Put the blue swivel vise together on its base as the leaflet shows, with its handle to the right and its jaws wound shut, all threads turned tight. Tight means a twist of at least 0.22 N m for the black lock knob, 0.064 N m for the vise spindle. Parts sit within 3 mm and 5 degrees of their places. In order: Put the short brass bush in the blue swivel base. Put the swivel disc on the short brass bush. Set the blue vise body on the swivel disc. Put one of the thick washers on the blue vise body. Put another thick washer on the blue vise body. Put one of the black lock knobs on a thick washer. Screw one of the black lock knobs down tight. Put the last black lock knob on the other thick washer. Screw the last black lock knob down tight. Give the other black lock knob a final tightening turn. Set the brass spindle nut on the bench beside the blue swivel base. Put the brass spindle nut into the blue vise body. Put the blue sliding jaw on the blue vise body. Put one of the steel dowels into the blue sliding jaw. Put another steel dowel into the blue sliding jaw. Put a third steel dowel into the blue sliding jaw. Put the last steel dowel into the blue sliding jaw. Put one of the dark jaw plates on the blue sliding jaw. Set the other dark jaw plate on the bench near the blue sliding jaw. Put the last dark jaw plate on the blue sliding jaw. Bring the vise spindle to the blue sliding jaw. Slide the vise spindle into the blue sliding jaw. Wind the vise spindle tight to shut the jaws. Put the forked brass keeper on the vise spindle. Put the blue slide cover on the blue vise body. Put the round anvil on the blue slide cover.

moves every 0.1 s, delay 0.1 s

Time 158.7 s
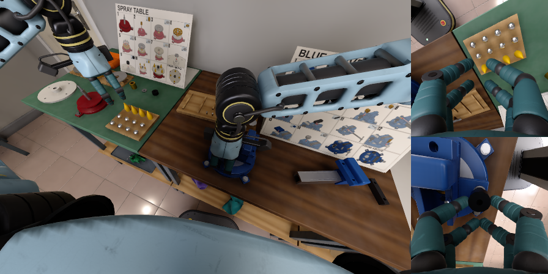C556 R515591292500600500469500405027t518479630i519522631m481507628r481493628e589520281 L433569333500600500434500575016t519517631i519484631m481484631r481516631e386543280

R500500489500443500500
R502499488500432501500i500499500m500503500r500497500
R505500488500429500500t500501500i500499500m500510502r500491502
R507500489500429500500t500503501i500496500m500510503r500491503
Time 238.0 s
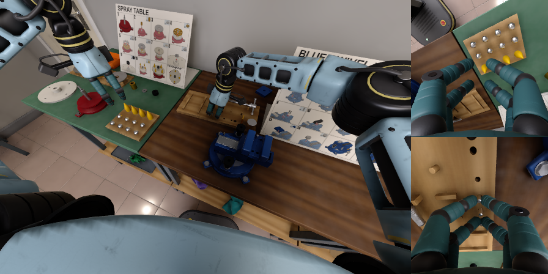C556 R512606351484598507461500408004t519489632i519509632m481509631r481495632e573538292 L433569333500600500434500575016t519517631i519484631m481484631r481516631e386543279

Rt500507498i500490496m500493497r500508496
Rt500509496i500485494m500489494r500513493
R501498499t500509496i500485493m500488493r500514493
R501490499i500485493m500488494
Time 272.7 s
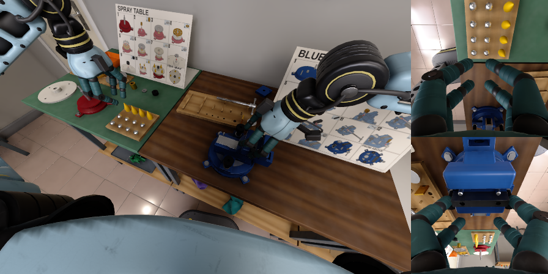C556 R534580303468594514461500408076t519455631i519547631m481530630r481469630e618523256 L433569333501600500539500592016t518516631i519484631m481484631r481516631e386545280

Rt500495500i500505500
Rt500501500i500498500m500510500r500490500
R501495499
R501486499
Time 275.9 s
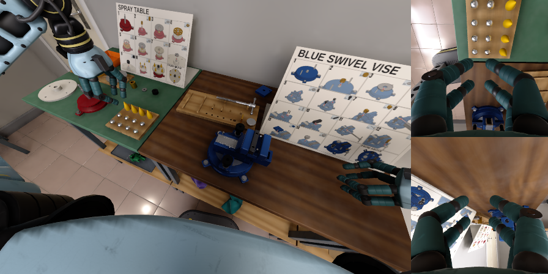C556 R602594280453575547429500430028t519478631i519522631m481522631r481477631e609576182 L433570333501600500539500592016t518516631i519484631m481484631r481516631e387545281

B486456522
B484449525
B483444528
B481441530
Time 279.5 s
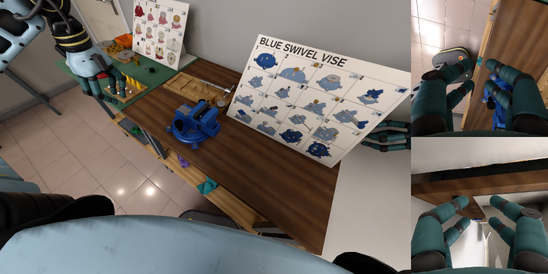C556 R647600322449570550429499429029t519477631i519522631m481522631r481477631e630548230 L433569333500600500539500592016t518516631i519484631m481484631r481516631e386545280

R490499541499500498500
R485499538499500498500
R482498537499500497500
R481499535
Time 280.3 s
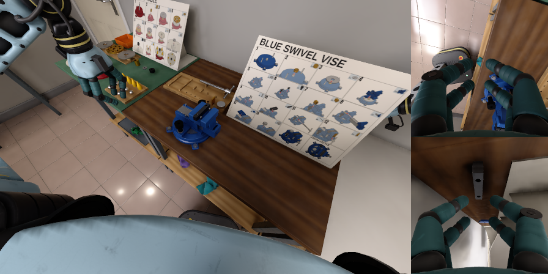C556 R638600348452574547430500429029t519477631i519522631m481522631r481477631e623548257 L433569333500600500539500592016t518516631i519484631m481484631r481516631e386545280

hold
hold
hold
hold
hold
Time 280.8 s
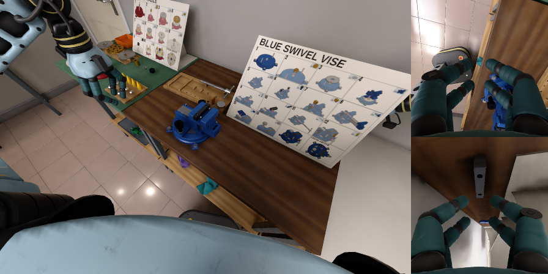C556 R637600349452575547430500429029t519477631i519522631m481522631r481477631e622548259 L432569333500600500539500592016t518516631i519484631m481484631r481516631e386545280

R499499499
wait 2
R498505498
R498512498
R498517498501500501500
R499517499
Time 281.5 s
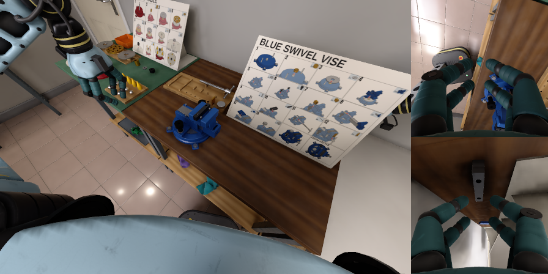C556 R637603348452574547430500429029t519477631i519522631m481522631r481477631e622548259 L433569333500600500539500592016t518516631i519484631m481484631r481516631e386545280

R499512499
hold
hold
Rt500505500i500495500m500495500r500506500
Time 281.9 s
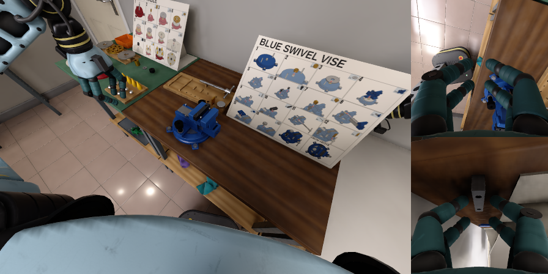C556 R636607348452574547430500429029t519477631i519522631m481522631r481477631e621551260 L432569333500600500539500592016t518516631i519484631m481484631r481516631e386545280

hold
Rt500505500i500495500
Rt500505500i500495500m500496500r500506500
Rt500505500i500495500m500496500r500506500
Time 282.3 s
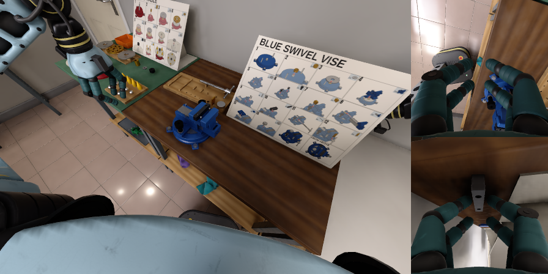C556 R637607349452574547430500429020t519482631i519518631m481518631r481482631e621551260 L432569333500600500539500592016t518516631i519484631m481484631r481516631e386545280

Rt500505500i500495500m500496500r500506500
Rt500505500i500495500m500496500r500506500
Rt500499500i500495500m500496500r500506500
Rt500499500i500499500m500496501r500506500
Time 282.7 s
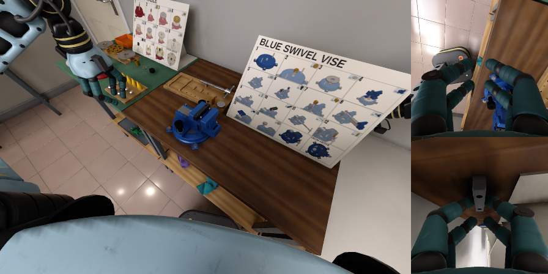C556 R637607349452574547430500429010t519487632i519514632m481514631r481489631e621551260 L432569333500600500539500592016t518516631i519484631m481484631r481516631e386545280

Ri500500499m500496500r500506499
Rm500495500r500504500
Rm500494500
hold
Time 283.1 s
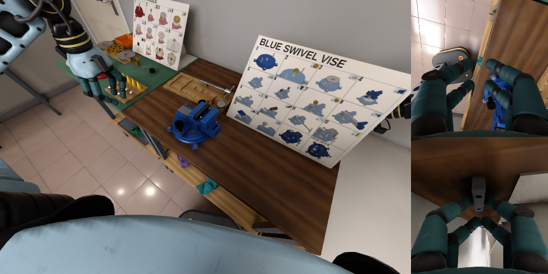C556 R637607349452574547430500429012t519485632i519514631m481510631r481495631e621551260 L432569333500600500539500592016t518516631i519484631m481484631r481516631e386545280

Rt500505498i500494498m500495497r500505497
Rt500510496i500486495m500488493r500514493
Rt500514494i500479491m500481489r500521488
R500497498t500514494i500479490m500480489r500521488
R500491498
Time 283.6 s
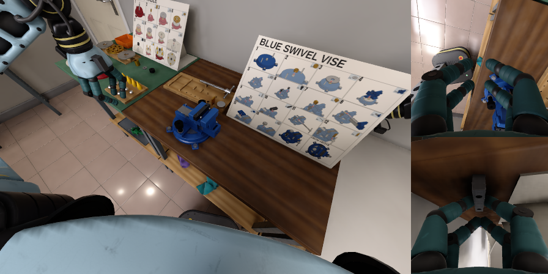C556 R637607349452574547430500429008t519488631i519511631m481507631r481496631e621551260 L432569333500600500539500592016t518516631i519484631m481484631r481516631e386545280

R500484497
R505482489
R511484480
R518491470500501500500
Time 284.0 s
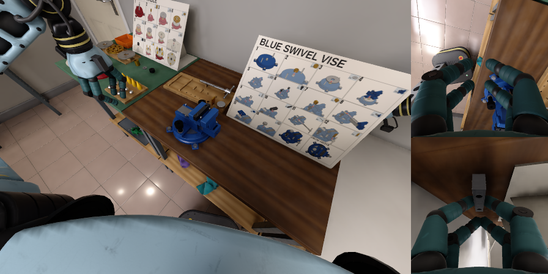C556 R637603347452574547430500429007t519488630i519511631m481507631r481496631e622549258 L432569333500600500539500592016t518516631i519484631m481484631r481516631e386545280

R523495464
R523498459
R521498457
R512498454501500501500
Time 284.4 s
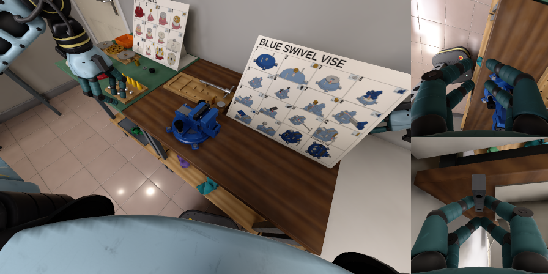C556 R646601334452574548429500430007t519488630i519511631m481507631r481496631e627548248 L432569333500600500539500592016t518516631i519484631m481484631r481516631e386545280

R502498451
R488498449
R477498449
R469497450
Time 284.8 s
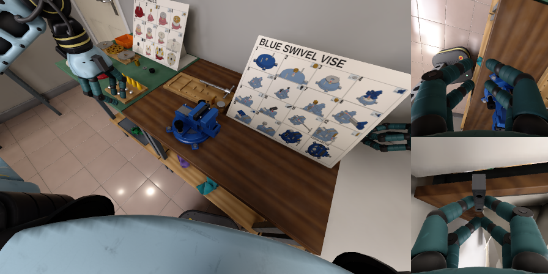C556 R646601316452573549429500430007t519488630i519511631m481507631r481496631e630549229 L432569333500600500539500592016t518516631i519484631m481484631r481516631e386545280

R466497451e489524440
R465497452e484527444
R465498453
R465499452
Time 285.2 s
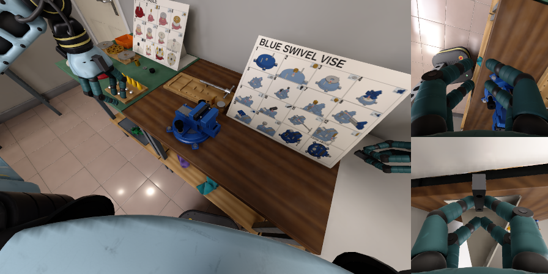C556 R635600299453573549429501430007t519488630i519511631m481507631r481496631e627557206 L432569333500600500539500592016t518516631i519484631m481484631r481516631e386545280

R465498453
R459496461e473513460
R453494474e477509470
R448491496499500500500e488504485
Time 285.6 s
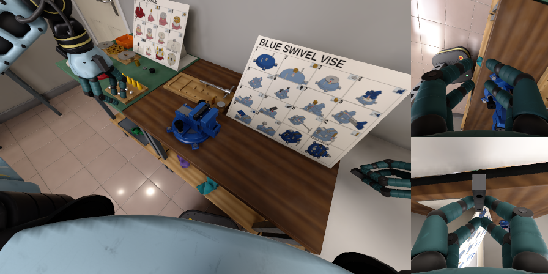C556 R621600284453573549428501430007t519488630i519511631m481507631r481496631e618564188 L433569333500600500539500592016t518516631i519484631m481484631r481516631e386545281

R447490516e502497502
R447489529e513492515
R448489534e519489523
R448489535499500501500e523486531
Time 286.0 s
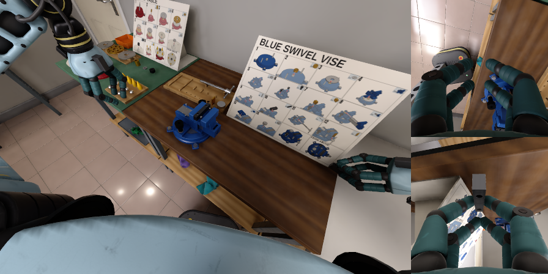C556 R603596289453574549428501430007t519488630i519511631m481507631r481496631e617564186 L433569333500600500539500592016t518516631i519484631m481484631r481516631e386545281

R447490534e523486537
R445493533500500500500e523483541
R444496532e521482548
R443499530
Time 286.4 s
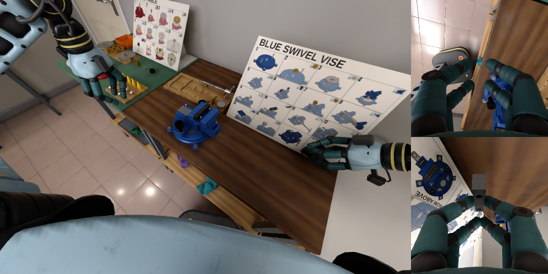C556 R584594302454574548428500431007t519488630i519511631m481507631r481496631e625559198 L433570333500600500539500592016t518516631i519484631m481484631r481516631e386545280

R443502528
R442505526500501501500
R441507524
R440509523
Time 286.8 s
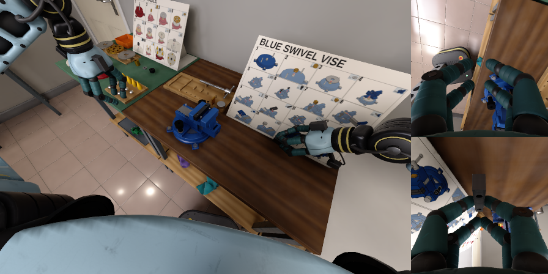C556 R563595312454575548428500431007t519488630i519511631m481507631r481496631e630551218 L433569333500600500539500592016t518516631i519484631m481484631r481516631e386545280

R441510522e491482572
R447512520e486485566
R455513516
R469516510
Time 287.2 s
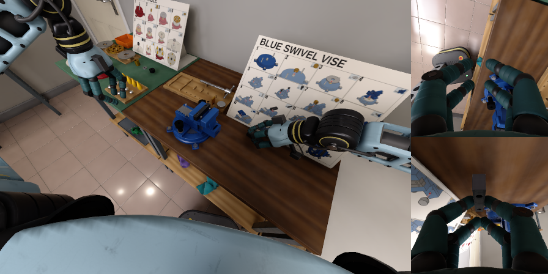C556 R544599320454575548427500431007t519488630i519511631m481507631r481496631e628544243 L433569333500600500539500592016t518516631i519484631m481484631r481516631e386545280

R482517505
R492513501t500513495i500479489
hold
hold
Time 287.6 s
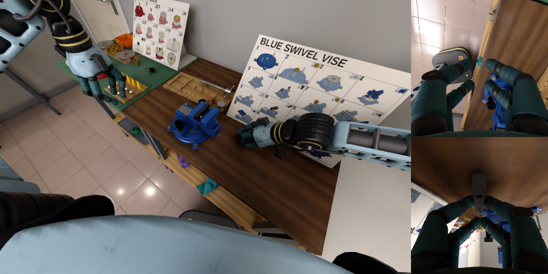C556 R537604322454574548427500431007t519488631i519511631m481507631r481496631e625545254 L433569333500600500539500592016t518516631i519484631m481484631r481516631e386545280

R500500499
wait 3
R501499499
hold
hold
R501500499
hold
hold
R500499499
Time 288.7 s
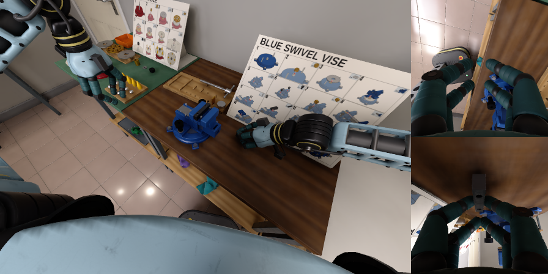C556 R537604322454574549428500431007t519488631i519511631m481507631r481496631e625545254 L433569333500600500539500592016t518516631i519484631m481484631r481516631e386545280

R500500499
R500502499
R500504499
R499505499
R499504499
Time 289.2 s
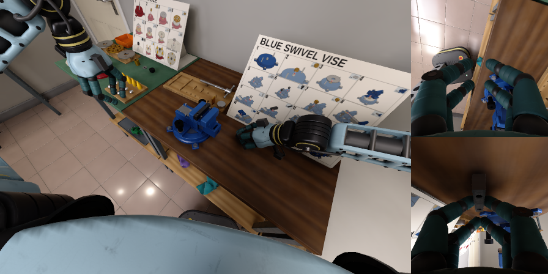C556 R537605322454574548427500431007t519488631i519511631m481507631r481496631e624545254 L433569333500600500539500592016t518516631i519484631m481484631r481516631e386545280

R500503499
R500502499
hold
hold
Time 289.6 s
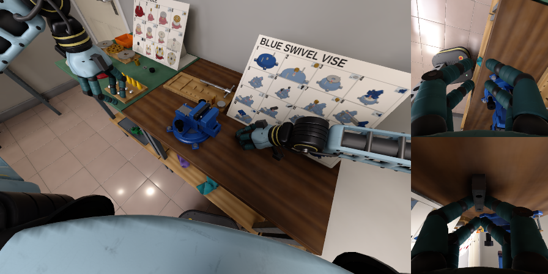C556 R537607322454574548427500431007t519488631i519511631m481507631r481496631e624546255 L433569333500600500539500592016t518516631i519484631m481484631r481516631e386545280

hold
Rt500506497i500489495m500490495r500511494
Rt500499500i500499500m500501500r500501500
Rt500498500i500502500m500502500r500498500
Rt500496500i500504500m500504500r500496500
Rt500490500i500511500m500511500r500484500
Rt500488500i500512500m500512500r500483500
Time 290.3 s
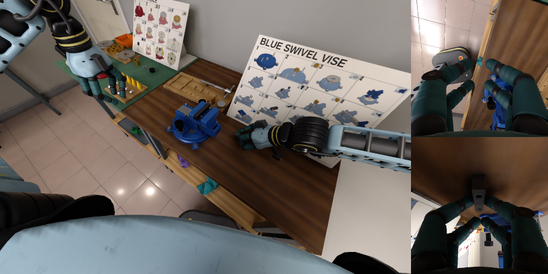C556 R537607322454574548427500431014t519484631i519514631m481510631r481494631e624546255 L433569333500600500539500592016t518516631i519484631m481484631r481516631e386545280

Rt500494500i500507500r500486500
Rt500499500m500506500
Rt500502500
hold
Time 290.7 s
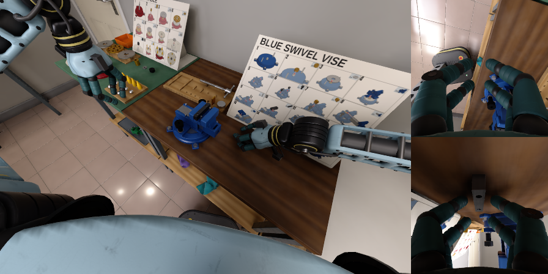C556 R537607322454574548427500431030t519477631i519523631m481522631r481478631e624546255 L433569333500600500539500592016t518516631i519484631m481484631r481516631e386545280

R501495499500500499500 L506499498501498500500t500512500i500488500m500488500r500512500
R502486498 L515500497501496499500t500524500i500477500m500476500r500524500
R510477494497500497500 L529501496502491498500t500534500i500466500m500466500r500534500
R523471487493500494500 L544501494503487496500m500472500
R535468480489500490500e509482473 L555501493503483495500
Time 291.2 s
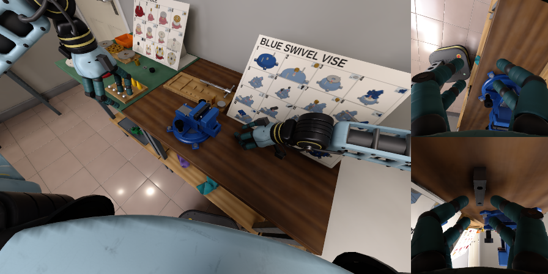C556 R538603322455575548427500431029t519477631i519523631m481522631r481478631e625544253 L437569333501600501534498594055t518537632i519465632m481466631r481535632e387544282

R542467476487499488500 L561501492503482494500r500508499
R545466474486499487500 L564502492503481494500
R545467473486499487500 L564503492503481493500
R545467473486500487500 L564503492503481493500
